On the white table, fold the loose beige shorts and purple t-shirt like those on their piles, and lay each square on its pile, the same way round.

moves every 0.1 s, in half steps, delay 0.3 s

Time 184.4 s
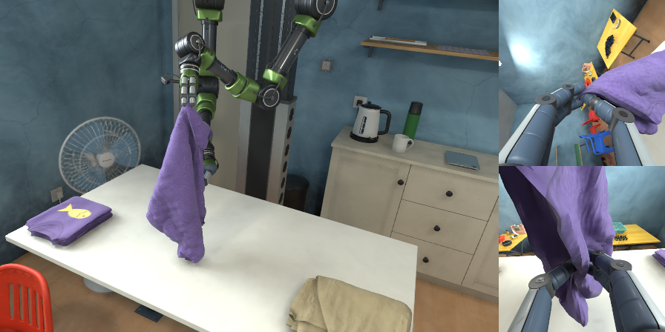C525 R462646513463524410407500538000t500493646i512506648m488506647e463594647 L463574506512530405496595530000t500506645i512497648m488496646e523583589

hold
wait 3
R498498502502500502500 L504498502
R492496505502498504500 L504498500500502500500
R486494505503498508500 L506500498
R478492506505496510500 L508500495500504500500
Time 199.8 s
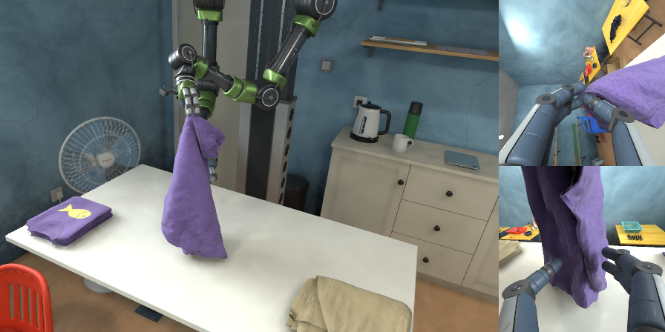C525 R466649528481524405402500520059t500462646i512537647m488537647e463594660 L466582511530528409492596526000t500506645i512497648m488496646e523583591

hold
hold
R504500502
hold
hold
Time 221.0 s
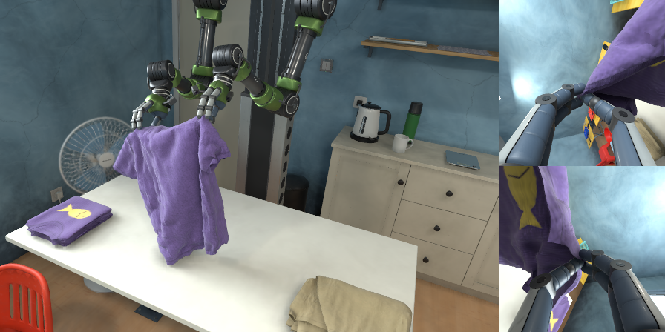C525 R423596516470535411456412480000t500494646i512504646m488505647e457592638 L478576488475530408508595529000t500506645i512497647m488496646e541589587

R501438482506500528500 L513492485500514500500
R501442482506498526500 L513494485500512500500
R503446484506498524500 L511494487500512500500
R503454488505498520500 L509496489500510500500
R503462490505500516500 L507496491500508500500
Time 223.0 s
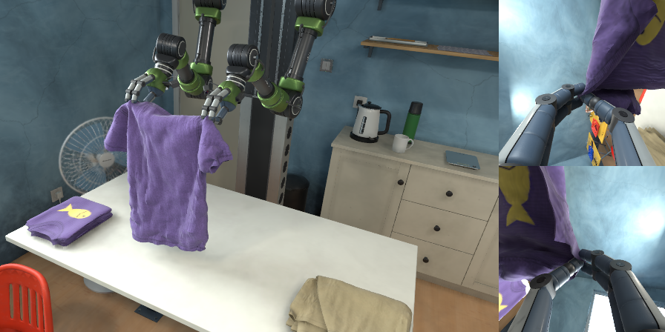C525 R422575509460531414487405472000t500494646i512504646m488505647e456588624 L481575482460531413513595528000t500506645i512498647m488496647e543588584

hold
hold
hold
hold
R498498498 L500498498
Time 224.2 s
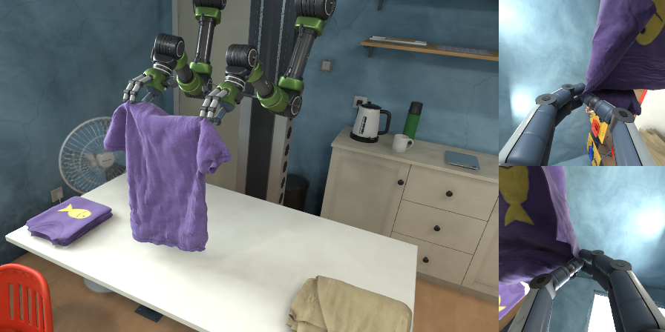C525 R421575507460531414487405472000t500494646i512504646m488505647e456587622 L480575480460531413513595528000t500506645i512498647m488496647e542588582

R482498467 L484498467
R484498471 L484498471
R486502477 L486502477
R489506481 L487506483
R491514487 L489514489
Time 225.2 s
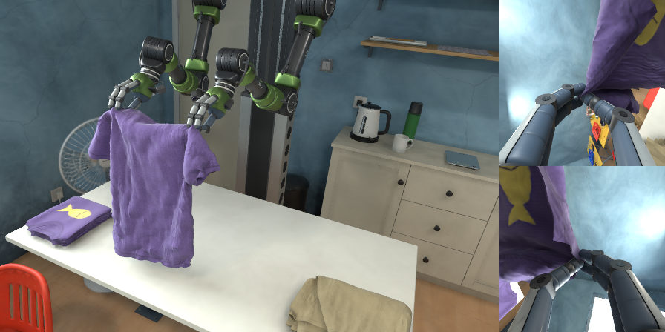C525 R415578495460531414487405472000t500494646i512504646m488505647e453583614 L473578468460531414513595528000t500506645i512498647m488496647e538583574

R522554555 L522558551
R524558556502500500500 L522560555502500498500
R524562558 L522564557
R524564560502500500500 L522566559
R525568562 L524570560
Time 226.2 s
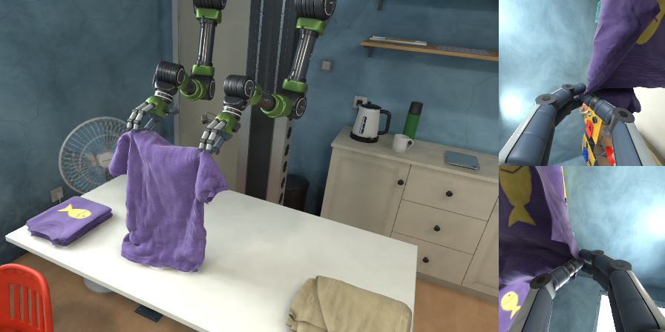C525 R423601514461533414486406470000t500494646i512504646m488505647e459593639 L481602486460534415514594531000t500506645i512498647m488496647e552592596

R529570570 L527572568502500498500
R529570570502500500500 L527572570502500498500
R529570572504500500500 L527572570
R529572574 L529572572504502500500
R529572574504500498500 L529572572
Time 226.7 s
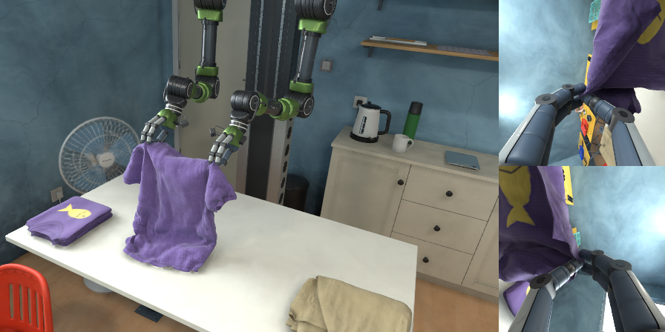C525 R428616528461535415485406469000t500494646i512504646m488505647e463594656 L486617500461535415514594532000t500506645i512498647m488496647e561594608

R529572574 L531572572504500500500
R529570572502500498500 L531572570504500498500
R531570572504500500500 L531570570
R531570570504500498500 L531570568504500498500
R531570570504500498500 L531570568504500498500
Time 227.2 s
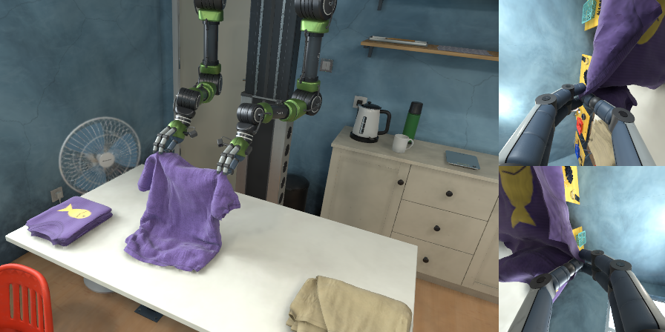C525 R434630543461537416484407467000t500495646i512504646m488505647e464593671 L492632514461537416515593534000t500506645i512498647m488496647e571593619

R531570570504500498500 L531570568504500498500
R533568570 L533570568504500498500
R533568568506498498500 L533568566506500498500
R535566566 L533566564
R535564564506500498500 L532564562506502498500
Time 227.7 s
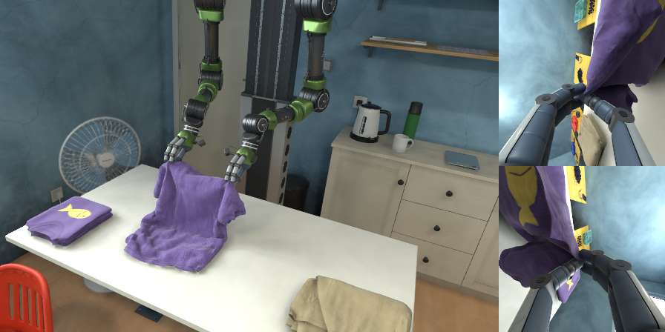C525 R440645556461540417483408464000t500495646i512504646m488505647e464591682 L498647527461540417517592536000t500506645i512498647m488496647e580591625

R535564564 L534564562
R536562562506500498500 L536562560506500498500
R536562562 L538562559
R538560557506498498500 L538560557504500498500
R536558558 L538558555504502498500
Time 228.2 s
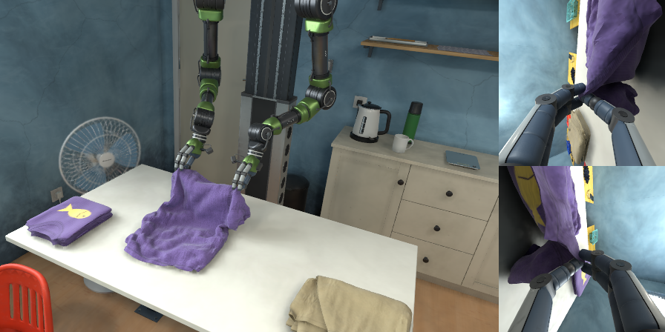C525 R447657568462542418482409462000t500495646i512504646m488505648e461589688 L504659539462543418518590539000t500505645i512498647m488496647e585590628

R536554554504500498500 L536554552506502498500
R534550552504500498500 L534550550
R531544548504500498500 L531544548506500498500
R529540546506500498500 L527540544
R527536542 L525536542
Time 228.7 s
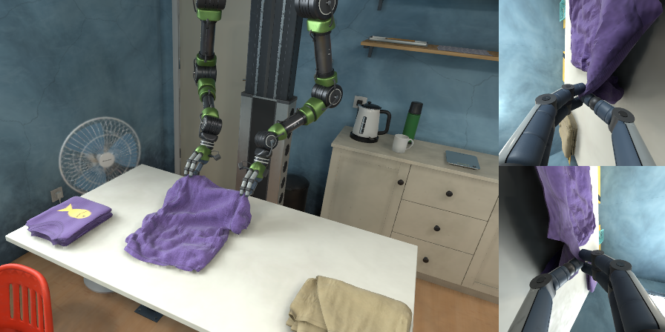C525 R454669580463545419481411459000t500495646i512504646m488505648e455587692 L512671550462546419519589541000t500505645i512498647m488496647e592588629

R525534540504500498500 L525534538504500500500
R521530537504500498500 L523530534504500500500
R518526533 L518524529
R516518525 L514518525502500498500
R512514521 L511514519502500498500
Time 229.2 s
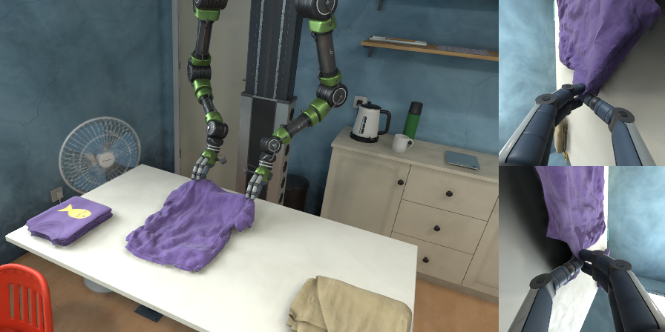C525 R461678590463548420480412456000t500495646i512504646m488505648e446587690 L518680560463548421520587544000t500505645i512497647m488496647e597586627

R509510515502500500500 L509510515
L507508512
R504504506
hold
hold
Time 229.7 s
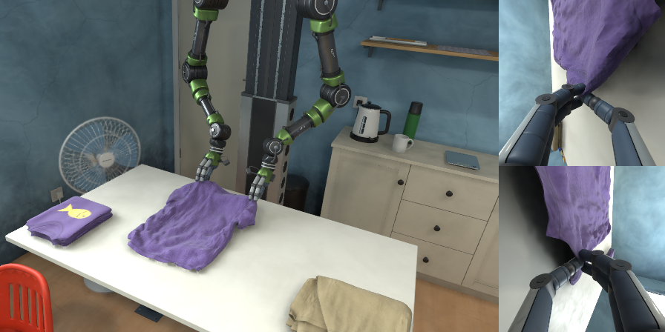C525 R463682594464549421479413455000t500495646i512504646m488505648e442587687 L521683564463550421521587545000t500505645i512497647m488496647e599586624

hold
hold
hold
R498500500 L500500500
L498500498
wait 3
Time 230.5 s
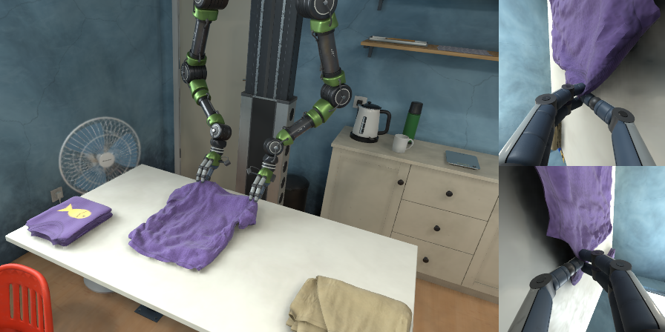C525 R464682595464550421479413455000t500495646i512504646m488505648e442587687 L521684565463550422521587545000t500505645i512497647m488496647e599586624

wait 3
R500502500 L500502502
R500506500 L500506502
R500510500 L502510502502500500500
R500512502502500500500 L502512500
R500514502 L502512500
R500514500 L502512500
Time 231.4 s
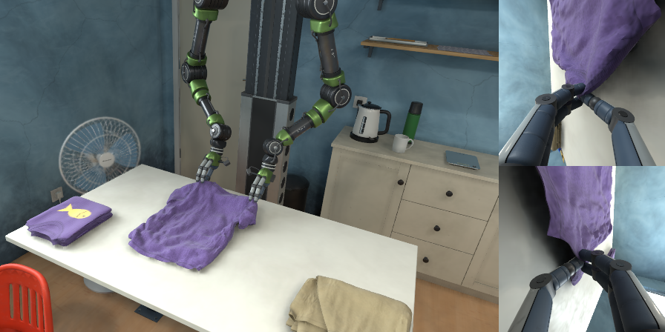C525 R463683595464550421479413455000t500495646i512504646m488505648e442587687 L520684565463550422521587545000t500505645i512497647m488496647e599586624

R500516500502500500500 L500512500502500500500
R502514500 L500512500
R502514500502500498500 L502512500502500498500
R500514500 L502512502
R500516502 L502512502502500498500
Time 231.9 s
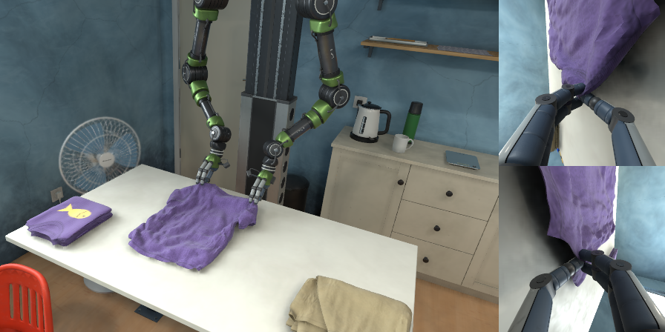C525 R463686595464551422479414454000t500495646i512504646m488505648e443587686 L521687564464551422521586546000t500505645i512497647m488496647e598586624

R500516502502500500500 L502512502
R500516502 L502514500
R500514500 L502514500502500500500
R500514500502500500500 L500512500
R500512500 L500510500
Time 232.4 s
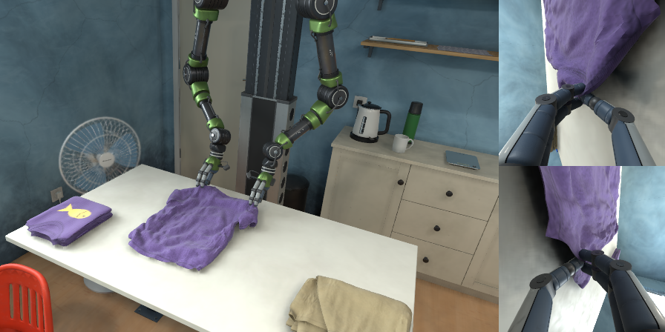C525 R464689595464552422478414453000t500495646i512504646m488505648e445588684 L521689565464552423522585547000t500505645i512497647m488496647e596587624

R500512500 L502510500
hold
hold
hold
R500500502
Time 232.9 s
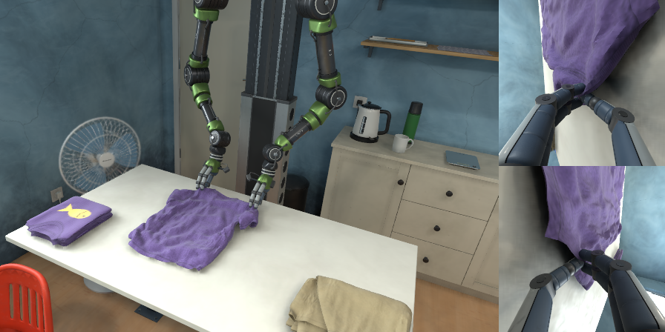C525 R463692595464553423478415452000t500495646i512504646m488505648e446589683 L521692564464553423522585548000t500505645i512497647m488496647e594588624

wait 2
Rt500522486i500485491m500481489 Lt500478487i500518490m500516491
Rt500504495i500501497m500498496 L500498502t500497496i500500497m500500497
R500496502502500498500t500481500i500518500m500517500 L500496502t500516500i500480500m500483500
R502496502t500475501i500524501m500522500 L500494504t500523501i500474500m500477500
R502494504t500473501i500525501m500524500 L500494504500500498500t500529502i500475500m500475501
R502494504t500486501i500515501m500516500 L502492504t500516500m500485500
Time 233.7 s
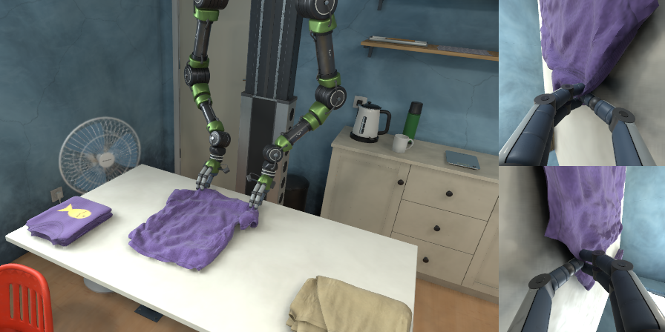C525 R464692595464553423478415452000t500492644i512508645m488507646e446589683 L521692565464553423522585548000t500508644i512493647m488492646e594588624

R503492508502498500500t500493500i500506500m500508500 L502492506502500498500t500507500i500493500m500493500
R505492512504500498500t500494501 L507492512504500498500t500505500i500498500
R507488516506500498500 L507488516506500498500
R509484519506500498500t500496500 L509484519506500498500
R507482518506500498500 L509482519508500497500t500500501
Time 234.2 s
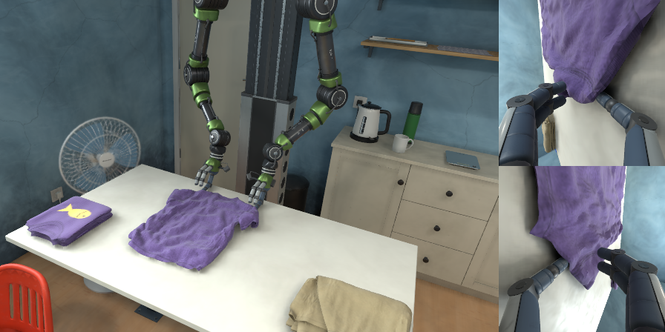C525 R464691596465554424477416451044t500469645i512531647m488531647e445588684 L522690566465554423523584549045t500531645i512469647m488469646e596587624

R505478516508500497500t500501500 L507478516508500497500t500499500
R503474508510500495500 L505474508510500495500
R500466502514500493500t500502500 L504468502514500493500t500499500
R498460500516500493500 L504460498516500493500
R496452498517500491500 L502452494518500493500
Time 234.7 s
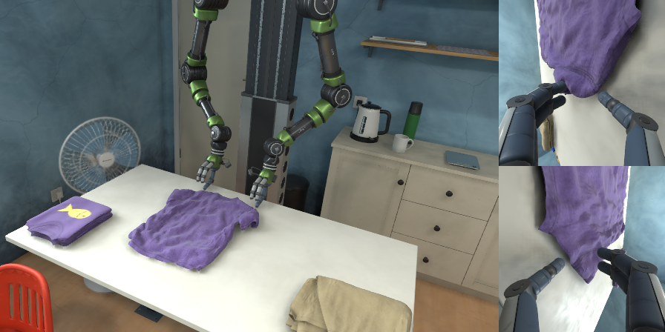C525 R465687599466559426475419447047t500467645i512531646m488531647e442587687 L523687569466559426525581553047t500533645i512469647m488469646e600585624

R494444496517500491500 L501444492518500493500
R490442495518500493500 L501442490518500493500
R492456495512500495500 L501456492
R496476496
L500492496502500498500
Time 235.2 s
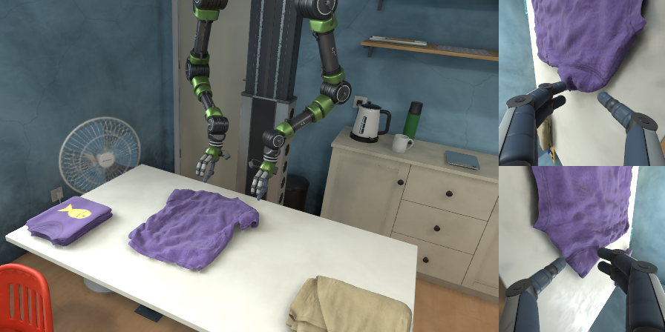C525 R465678599470569434471428438046t500467645i512531646m488531647e447585694 L524678568469569434529573562046t500532646i512469647m488469646e600584633

L500498498
R500500500500500500500
hold
hold
R498498500500502500500t500502500i500498500m500498500 L496498496500496502500t500495500i500505500m500505500
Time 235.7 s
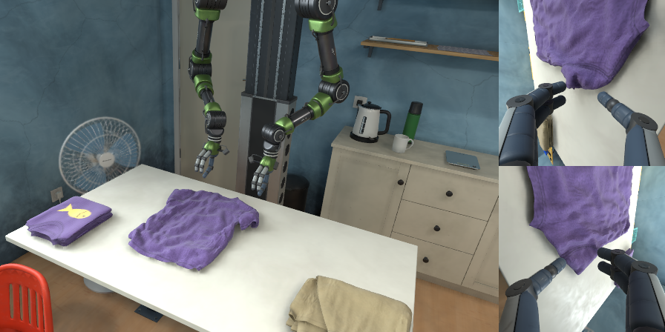C525 R464675599471571436470430436046t500468645i512531646m488531647e448585696 L524675567470571436530570564046t500532646i512469647m488469646e599583634

R498498500502504498500t500510498i500492499m500492499 L493496492500492504500
R496496500502508496500t500503500i500498500m500498500 L487494487503486508500
R494494500504512496500t500511497i500491498m500491498 L483492483503482510500t500494499i500505499m500504500
R492492503504514494500t500498501i500501500m500501500 L476490478503476512500t500499500i500501500m500500501
R490490503506518494500t500497501i500502501 L472490474503472514500m500500501
R490490505505520492500 L468490468505468518500m500499500
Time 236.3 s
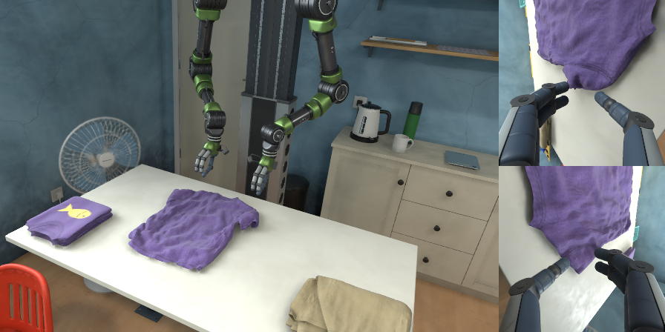C525 R463674599470572438467431436035t500474644i512526646m488526646e449585696 L523674566472571435524571567036t500527645i512474647m488474646e598584634

R490490503507524489500 L463488465507464520500m500500499
R490490505507526487500i500501500 L461488463510460521500
R490490503507526487500 L459488461510460521500
R490490505509524487500 L459490461510458521500
R490490505509524487500 L459490461510460521500
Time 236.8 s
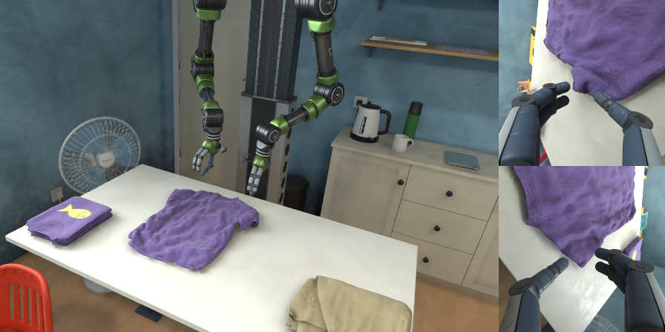C525 R462673600466576445455435438039t500471645i512527647m488527646e451585696 L517672560478570432503570571035t500527646i512475647m488474646e593586632

R492490505509524487500 L459490461512460521500
R494492504509524487500 L459490461512460521500
R494492502509524489500 L457490461514460521500
R494494504509522487500 L457492463514460521500
R494494502509522487500 L457492463516462521500
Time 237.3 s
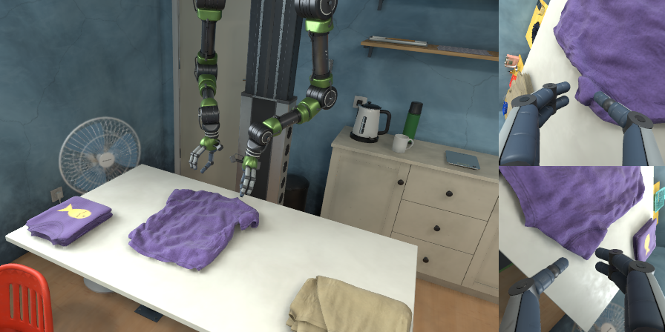C525 R460671601465583456438444445039t500471645i512528647m488527646e457585696 L508670551488573433469562572035t500527646i512475647m488474646e584590627

R496494502509522487500 L459492463516462521500
R496494500507522487500 L457492463518462521500
R496494502507522487500 L457492465517462519500
R496494502509522487500 L455494465519462519500
R498494502509520487500 L455494465519464519500
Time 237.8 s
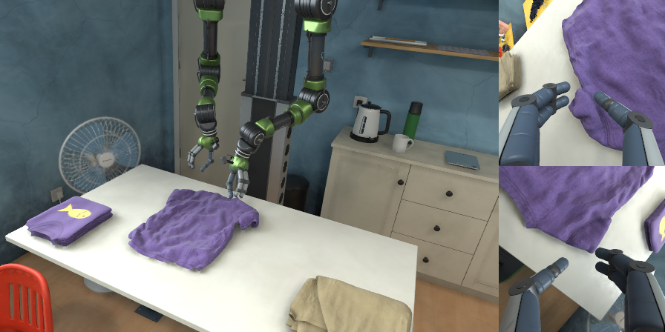C525 R458670602466588467425454452039t500471645i512528647m488527646e461587694 L499668544495579438442548566035t500527646i512475647m488474646e575593621

R498494500509520485500 L455496465521464519500
R498496500509520485500 L455496465521464519500
R496496498509520485500 L455496465523464516500
R498496498509520485500 L453496465523464516500
R498496498509518485500 L453496465525466516500
